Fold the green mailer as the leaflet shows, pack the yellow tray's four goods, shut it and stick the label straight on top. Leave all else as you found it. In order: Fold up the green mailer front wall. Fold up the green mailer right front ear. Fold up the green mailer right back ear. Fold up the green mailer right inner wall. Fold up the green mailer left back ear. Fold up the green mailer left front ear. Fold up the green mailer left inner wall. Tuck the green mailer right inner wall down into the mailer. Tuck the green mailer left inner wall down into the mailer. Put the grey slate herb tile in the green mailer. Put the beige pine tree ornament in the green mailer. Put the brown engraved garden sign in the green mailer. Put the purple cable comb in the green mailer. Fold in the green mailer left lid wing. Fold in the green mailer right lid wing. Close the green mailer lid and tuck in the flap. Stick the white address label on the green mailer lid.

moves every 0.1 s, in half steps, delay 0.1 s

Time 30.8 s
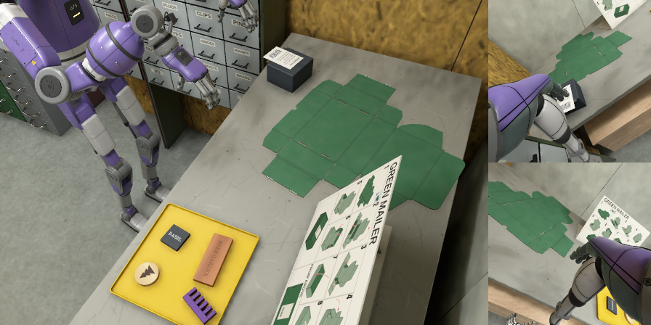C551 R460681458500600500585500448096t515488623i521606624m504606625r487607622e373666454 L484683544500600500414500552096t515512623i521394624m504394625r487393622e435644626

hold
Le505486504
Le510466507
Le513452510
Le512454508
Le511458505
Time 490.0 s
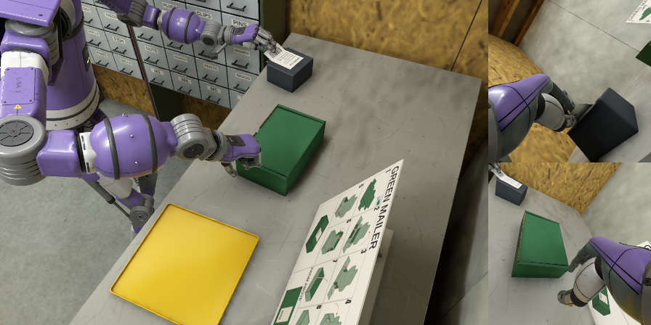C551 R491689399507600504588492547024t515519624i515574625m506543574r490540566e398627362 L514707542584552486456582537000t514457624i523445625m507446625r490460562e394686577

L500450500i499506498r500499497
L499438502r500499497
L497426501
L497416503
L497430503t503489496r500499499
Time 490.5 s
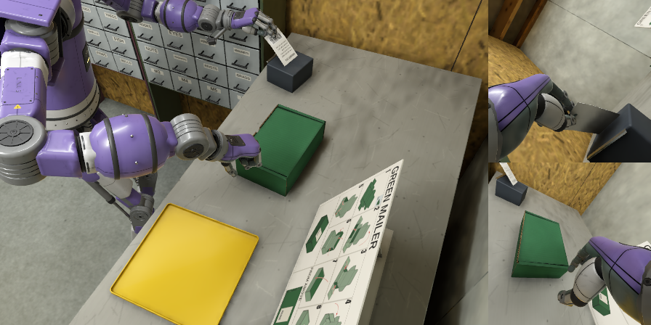C551 R491689399507600504588491547024t515519624i515574625m506543574r490540566e398627362 L514691542584552486456582537000t514457624i523446625m506446625r490459557e393684580

L499462502
hold
Lr500499499
hold
hold
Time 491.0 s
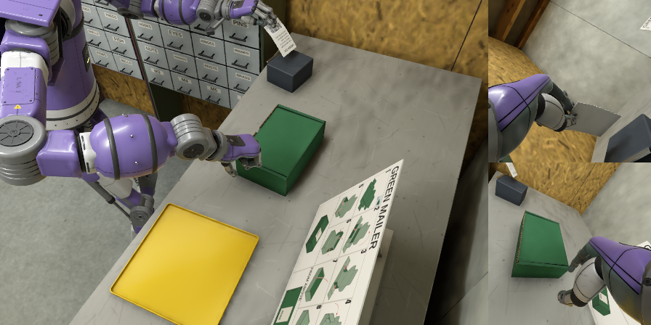C551 R491689399507600504588491547024t515519624i515574625m506543574r490540566e398627362 L514684542584552486456582537000t515457624i523446625m506446625r490457556e393682583

hold
hold
hold
Le501494507
hold
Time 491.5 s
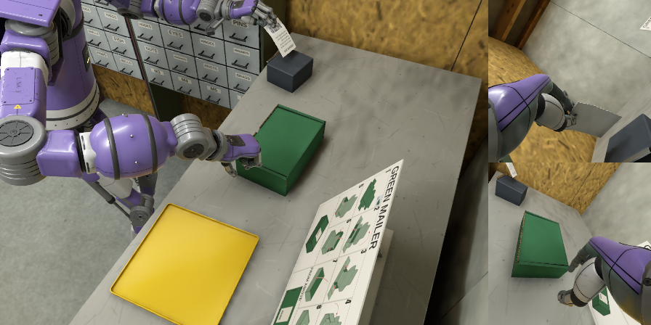C551 R491689399507600504588491547024t515519624i515574625m506543574r490540566e398627362 L514684542584552486456582537000t515457624i523446625m506446625r490457556e393682583

hold
hold
Le501494507
hold
hold
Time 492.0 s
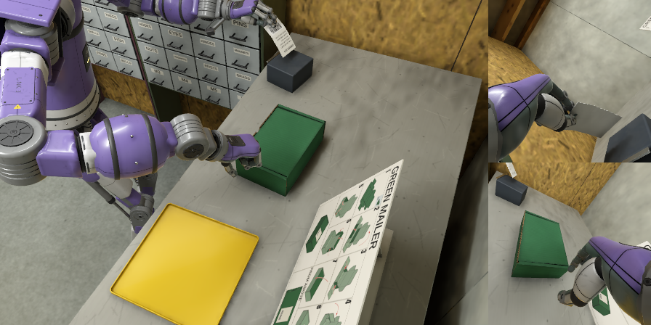C551 R491689399507600504588491547024t515519624i515574625m506543574r490540566e398627362 L514684542584552486456582537000t515457624i523446625m506446625r490457556e393681584

Le501494507
hold
Le501492507
hold
Le502490510
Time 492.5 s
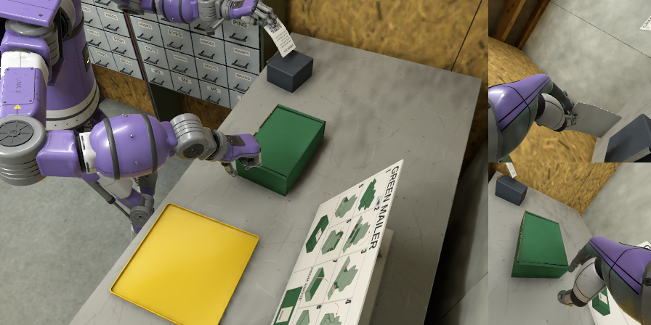C551 R491689399507600504588491547024t515519624i515574625m506543574r490540566e398627362 L514683542585552486456582537000t515457624i523446625m506446625r490457556e394680585

Le505488513
Le505482518
Le509476519
Le513468526
Le516458532
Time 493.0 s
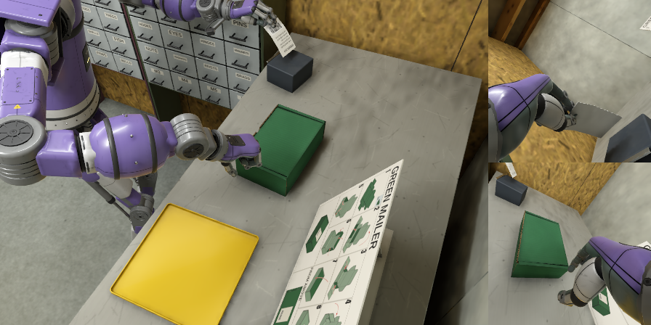C551 R491689399507600504588491547024t515519624i515574625m506543574r490540566e398627362 L514684542585552486456582537000t515457624i523446625m506446625r490457556e395676589

R502502501 L499500493t503490496i499507497e523454530
R515500505499494502500 L499498458500498500500e531472510
R529504509498488504500 L500502419e540498485
R536504512497486503500 L501504397500496500500e545516468
R536506512497486503500 L500502394500496500500e547522460
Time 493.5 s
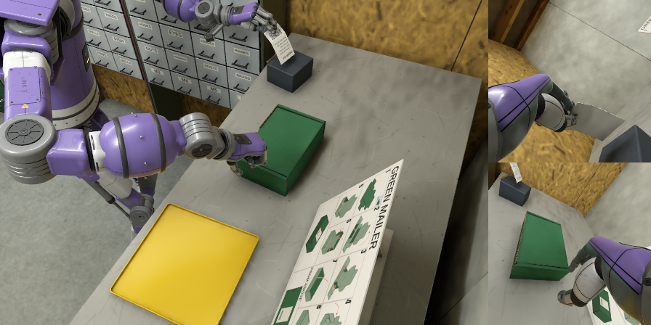C551 R495689400506600504585493551024t515519624i515574625m506543574r490540566e402628363 L513684531585551487456582536000t515457624i524446625m506446625r490457556e402669592

R536504512497486503500 L497500395500496500500e545526450
R536504512497486503500 L496500397500496500500e542530442
R536504512498486504500 L498500394500496500500e541532433
R536506512498486504500 L500502394500496500500e540532426
R536504512497486503500 L501500397500496500500e538528423
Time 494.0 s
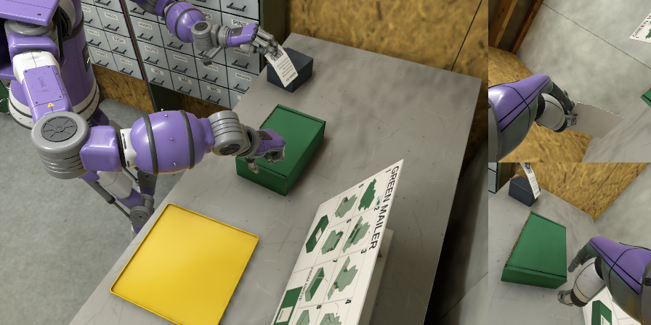C551 R504691404502600502578497562024t515519624i515574625m506543574r490540566e414631368 L513684503585551491454582534000t515457624i524447625m506446625r490457556e414676578

R534504513497486503500 L498502394500496500500e535528415
R521502507 L499500396500496500500e530524410
R508500502497498501500 L499500396500496500500e526520409
L496500397500496500500e526512409
R498502499500500500500 L495502395500496500500e527502407
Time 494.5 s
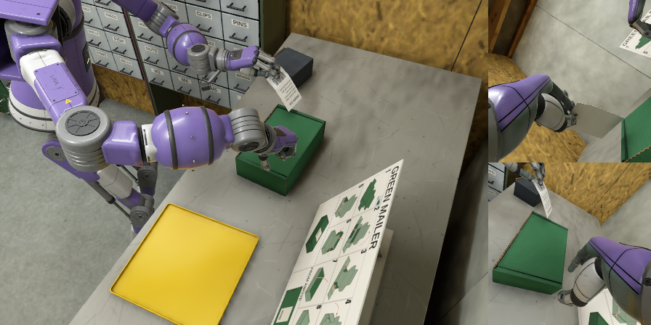C551 R510691405500600500573500568024t515519624i515574625m506543574r490540566e423633373 L513684476586551494453582532000t515457624i524447625m506446625r490457556e422683556

L499500396500496500500e523496405
L499500396500496500500e517494400
L498502394500496500500e520484399
R500498500 L498500403500496500500e529466412
L499500440e521472448
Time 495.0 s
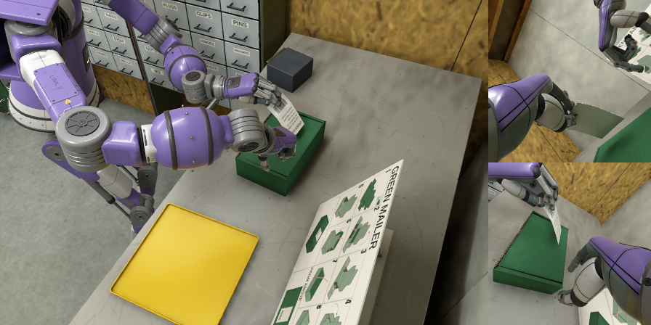C551 R510691405500600500573500568024t515519624i515574625m506543574r490540566e423633373 L512685448586551497452582531000t515457624i524447625m506446625r490457556e428682529

hold
hold
L499500502
hold
hold
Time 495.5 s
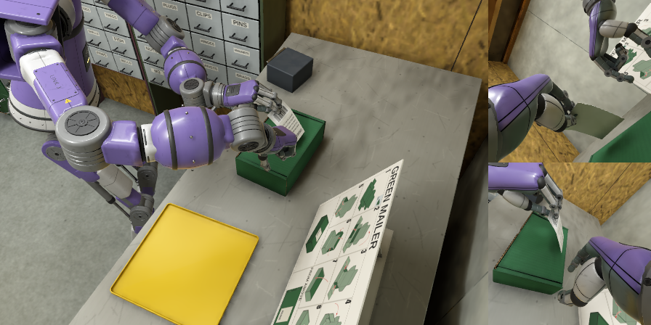C551 R510691405500600500573500568024t515519624i515574625m506543574r490540566e423633373 L512685443586551498452582530000t515457624i524447625m506446625r490457556e431678523

R501500498
R501500498
hold
hold
L494520493e502496496
L488540488e504494491
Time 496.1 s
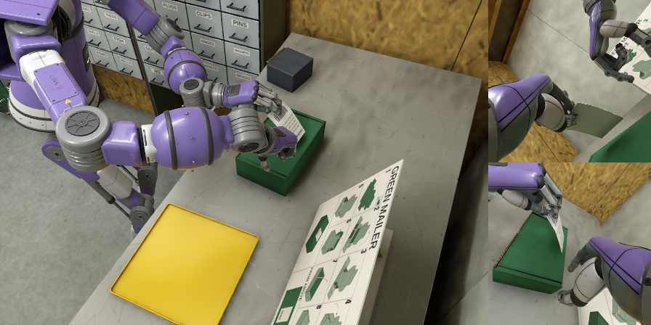C551 R510691405500600500573500568024t515519624i515574625m506543574r490540566e423633373 L512685443586551498452582530000t515457624i524447625m506446625r490457556e431678523

L485548489e504494491
L485546493e503494493
L485544500e497502497
L485542504e489510499
L484542506e487514500
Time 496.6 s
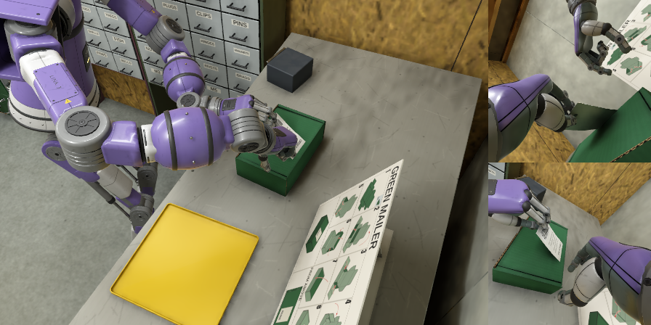C551 R510691405500600500573500568024t515519624i515574625m506543574r490540566e423633373 L508696441586551498452582530000t515457624i524447625m506446625r490457556e431677521

L484536506
L489522504
L497510503
hold
L500500500
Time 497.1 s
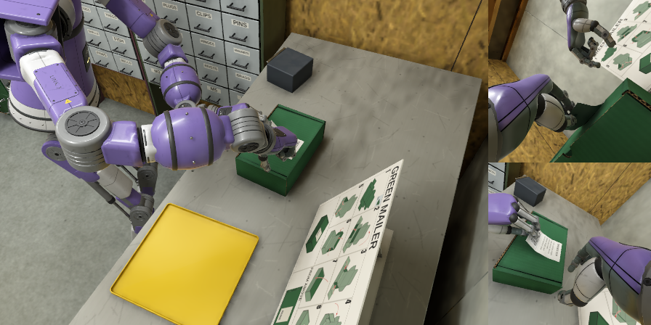C551 R510691405500600500573500568024t515519624i515574625m506543574r490540566e423633373 L505703442586551498452582530000t515457624i524447625m506446625r490457556e429680521

hold
hold
R518514532500498500500
R534528566500494500500
R541534583500492500500
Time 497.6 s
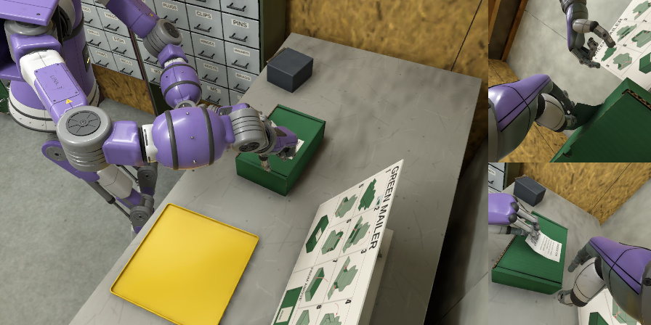C551 R511692407500600500573500568024t515519624i515574625m506543574r490540566e424634374 L505703442586551498452582530000t515457624i524446625m506447625r490457556e429680521

R542532581500492500500
R538530577500492500500
R534530570498492499500
R524524548
R515522529
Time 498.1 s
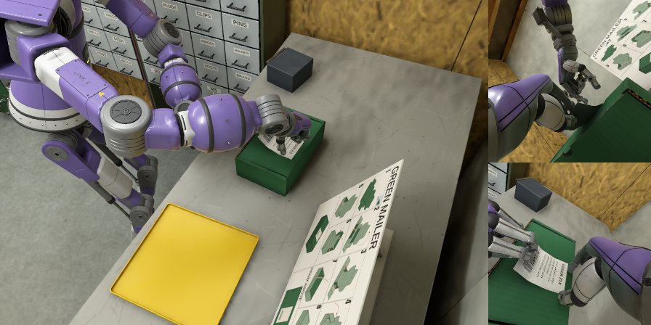C551 R522701427499600500568500574024t515519624i515574625m506543574r490540566e438640388 L505703442586551498452582530000t515457624i524447625m506446625r490457556e429680521

R507522510501500498500
R502524505e505506509 Lt503490497i498507497m500507496
R502522501
R502520501
R500516500
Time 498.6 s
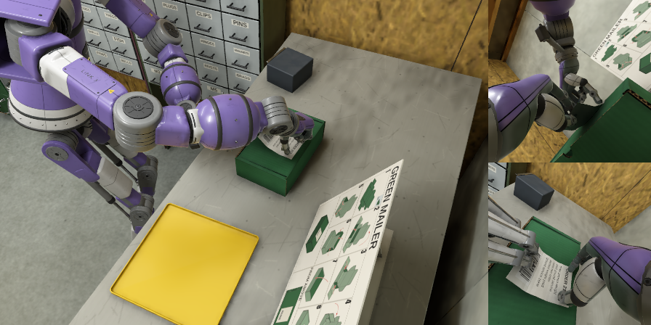C551 R524706431500600500567500574024t515519624i515574625m506543574r490540566e441642392 L505703442586551498452582530000t515458624i523447625m506447624r490457556e429679521

R498514499
hold
hold
Lt502492498i499505498m499505498
Ri499501501 Lt501497499i500502499m500502499
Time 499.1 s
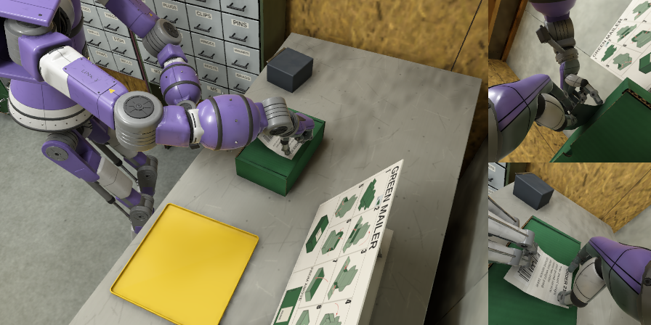C551 R524707432500600500567500574025t515518624i515574625m506543574r490540566e441642393 L505703442586551498452582530000t515458624i523447625m506447624r490457556e428679521

Rt500502501 Lt500501500i500499500m500499500
Lt500501500i500499500m500499500
Lt500502500i500498500m500498500
Lt500503500i500497500m500497500
Ri500502500 Lt500507500i500495500m500495500r500501502
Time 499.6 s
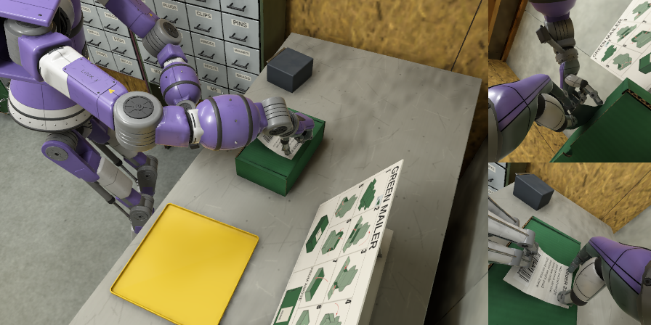C551 R524707432501600500567499574025t515519625i515574626m506543574r490540566e441642393 L505703442586551498452582530000t515459624i524445625m506445625r490457556e428679521

Lt500508500i500497500r500501505
Lt500507500i500498501r500503506
Rt501502499 Lt499505500r500502506
L500500500t499506500i500496501m500497501r500501505
L490500507t498508500i500494500m500494501
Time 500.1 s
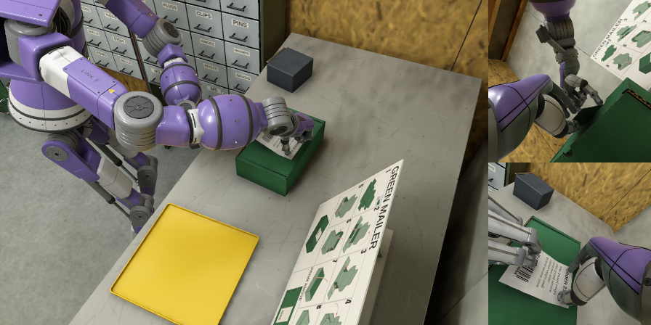C551 R524707432500600500567500574025t515519625i515574625m506543574r490540566e441642393 L505703442586551498452582530013t516468624i524440626m506440625r490460562e428679521

Ri499502500 L481500513r500500502
Ri499503500 L467498520m500497500
Rt498501500 L457494527t497505499i500498500m500498500
L462486544t496510499i500493500m500493500
R497512497t496497500i499504500 L479476561t497514499i500488500m500488500e502504573
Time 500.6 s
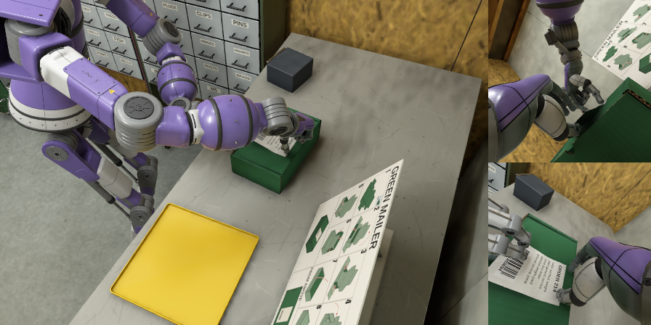C551 R524707432500600501567499574022t518521624i515574625m506543574r490540566e441642393 L499703446586551498452582530026t517475624i524434626m506434626r490460566e427682527

R487500505t495495500i499504500 L504466579t500513500i500484500m500484500e509490586
R474488513t496494501 L519458592t501498501i500498500m500498500e511482595
R464488521t498495501 L528454598t501499501i500498500m500498500e509474596
R461498524t501499500i501499500 L529460601t501504501i500494500m500494500e503470594
R473512516i501498500 L534464603t500513500i500486500m500486500e498464591
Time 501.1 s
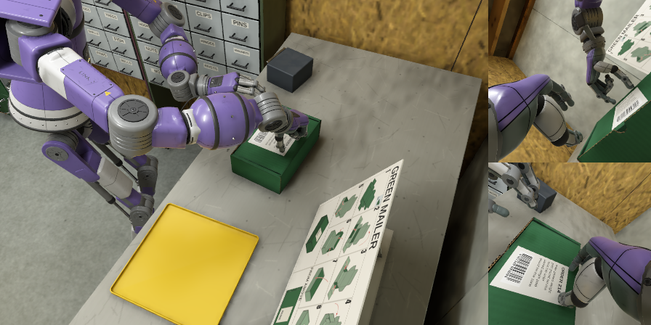C551 R519705434500600500567500574030t513516624i514579625m506543574r490540566e438641388 L500693467586551498452582531047t515485624i524423626m506423626r490460566e429680549

R486522507 L534470599t500516500i500484500m500483500e495464583
R497518503 L523482561
R495508502t501498500i500502500
R483498508
R471488515t502498501 L501502498
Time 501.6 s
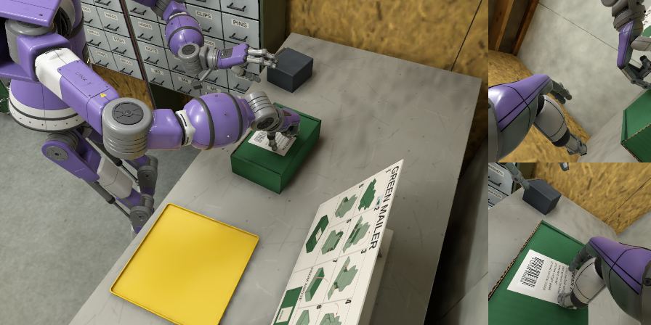C551 R516707437501600500567499574029t514516624i515577625m506543574r490540566e436641387 L506687486586551498452582530084t515503625i524404626m506403626r490460566e428673566

R464488521
R463498523t500501500
R475514515
R488522508
R497518503
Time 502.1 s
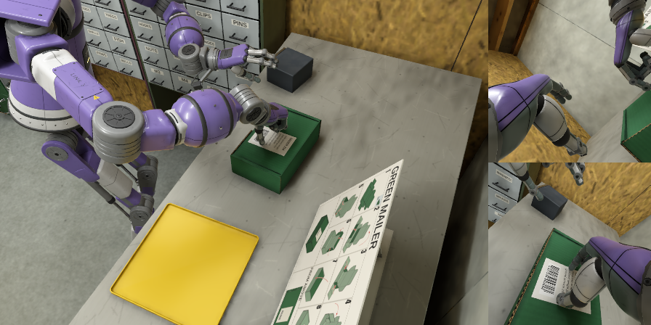C551 R508706441501600500567500574030t515516624i515578625m506543574r490540566e433640383 L506687486586551498452582530084t515503625i524404626m506403626r490460566e428673566

R498504499t500497500i500503500
R494474493t500490500i500510500
R488440479499504502500t500482500i501518500e483466475
R475432453500512500500t500482500i501518500e460458458
R460456429500518500500i500511500e441468447
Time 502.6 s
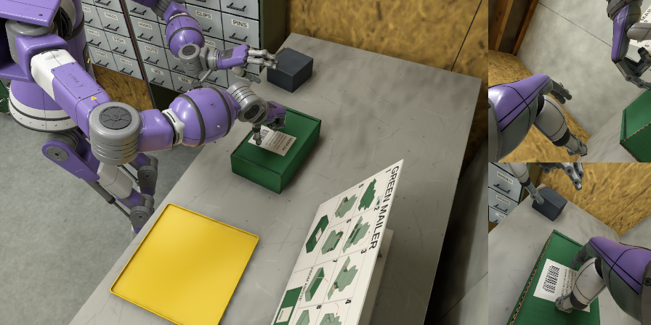C551 R506701440500600500568500573045t515506624i515589625m506543574r490540566e431637381 L507687486586551498452582530084t515503625i524404626m506403626r490460566e428673566

R453470415502522501500e426474444
R453474415501522503500
R455466416500522500500
R452472417499522502500
R454470418499522502500
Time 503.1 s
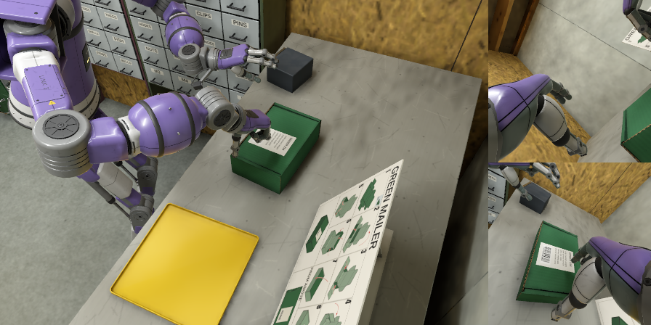C551 R495692419500600500581500559063t515494624i515600625m506543574r490540566e413630367 L506687486586551498452582530084t515503625i524404626m506403626r490460566e428673566

R457472421500522500500
R472484450500514500500
hold
hold
hold
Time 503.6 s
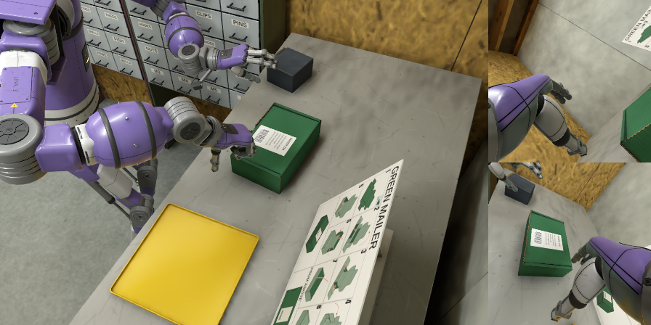C551 R486686404500600500588500547063t515494624i515600625m506543574r490540566e398626362 L506687486586551498452582530084t515503625i524404626m506403626r490460566e428673566

R500500500
hold
hold
R499500502
hold
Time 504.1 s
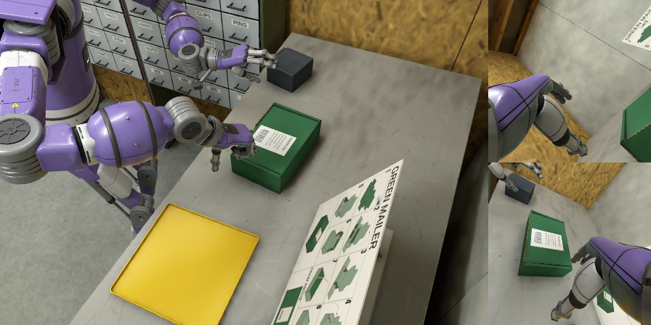C551 R486686404500600500588500547063t515494624i515600625m506543574r490540566e398626362 L506687486586551498452582530084t515503625i524404626m506403626r490460566e428673566

hold
hold
R506506516500496500500t500503501i500497501
R512510532500492500500t500508502i500492502m500500498r500500499
R515514540500490500500t500505500i500495500m500501500r500500501
R515514540500490500500t500502500i500498500m500500499r499500500
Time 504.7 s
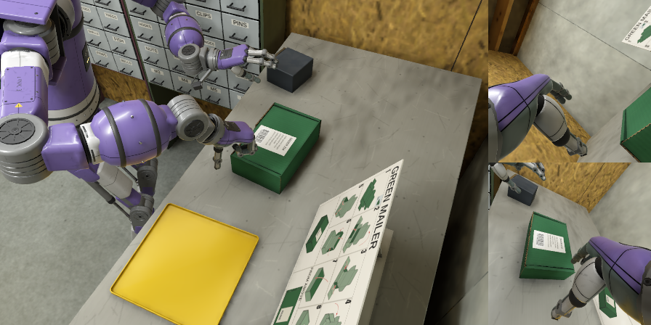C551 R487687407500600500587500550058t515497625i515596626m506543574r490540566e401627363 L506687486586551498452582530084t515503625i524404626m506403626r490460566e428673566

R514514542500488500500t500496499i500504499m500500501r500500501
R515512540500488500500t500501499i500498499
R515512540500490500500i500497499
R515514540500490500500t500505500i500497500
R513514539500490500500t500505500i500495500
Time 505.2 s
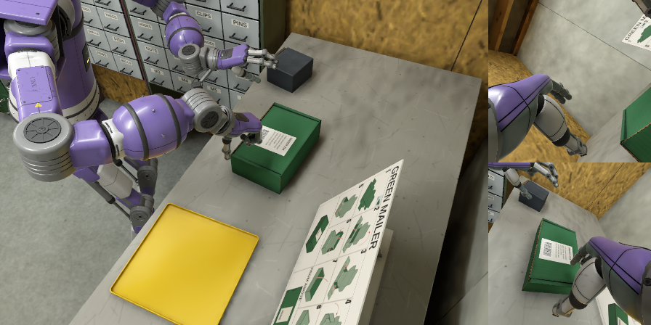C551 R491691418500600500581500558053t515500624i515592625m506544574r490540566e409629366 L506687486586551498452582530084t515503625i524404626m506403626r490460566e428673566

R515512540500490500500t500505500i500494500e533504515
R516512538500490500500t500504500e534504518
R515512540500490500500t500504500i500495500e532506517
R513512539500490500500t500504500i500495500
R513514539500490500500t500504500i500495500
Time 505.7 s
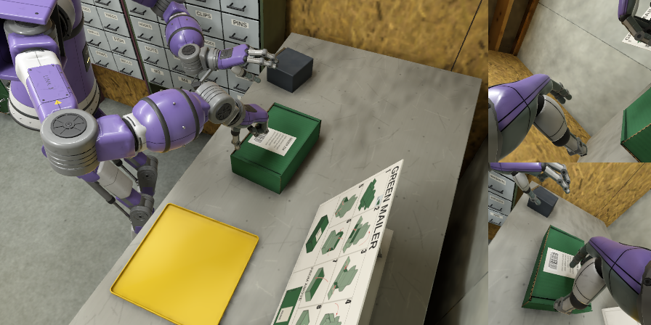C551 R495694429500600500576500565043t515507625i515585625m506544574r490540567e418631370 L506687486586551498452582530084t515503625i524404626m506403626r490460566e428673566

R515512540501490498500t500504500i500495500
R515514540501490498500t500504500i500495500
R514512537500490500500t500504500i500496500
R514512537500490500500t500503500i500496500
R512514532500490500500t500504500i500497500
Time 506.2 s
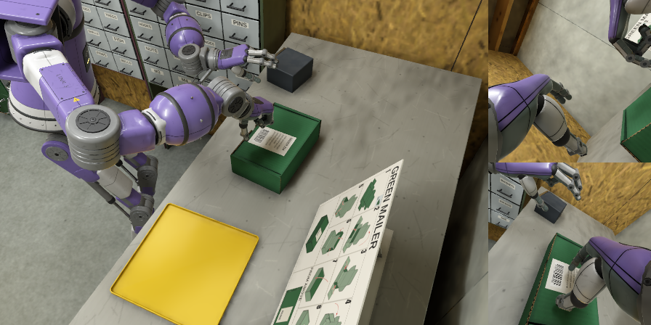C551 R499697439500600500569500572033t515513624i515577625m506544574r490540567e426634376 L506687486586551498452582530084t515503625i524404626m506403626r490460566e428673566

R508518526500492500500t500504500
R505530518t500504500
R504542511i500496500r500500499
R502538505i500499500
R499526502t500504499i500496499
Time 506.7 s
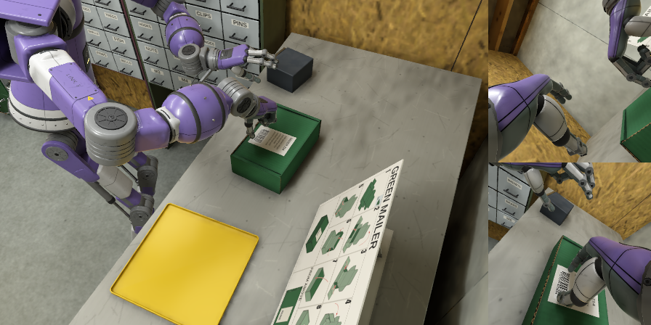C551 R501704445500600500565500576026t515518625i515574625m506544574r490540566e431638380 L506687486586551498452582530084t515503625i524404626m506403626r490460566e428673566

R500510500t500501500i500501500
Ri500502500
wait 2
Ri499502501
hold
R502502501i499503501
hold
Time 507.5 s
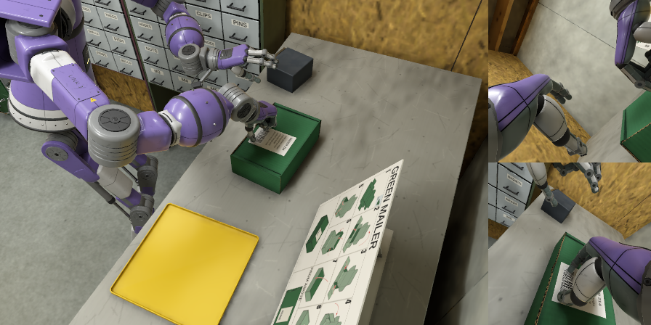C551 R501707445500600500565500576024t515519624i515574626m506544574r490540566e431640381 L506687486586551498452582530084t515503625i524404626m506403626r490460566e428673566

hold
Ri500502500
hold
R501504498
R503504497
R507504494i499503500
R510504493
R509504495
R506504496
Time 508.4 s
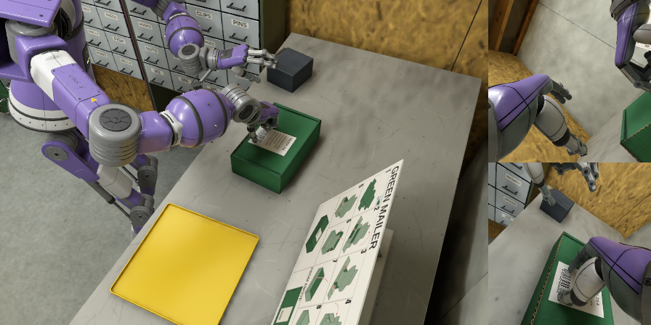C551 R503707444500600500565500576025t515519624i515575626m506544574r490540566e431640381 L506687486586551498452582530084t515503625i524404626m506403626r490460566e428673566

hold
R501504498i500501500
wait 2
R498506499i499500500
R498508499
R499510497 L500500500
R499512497i500499500
hold
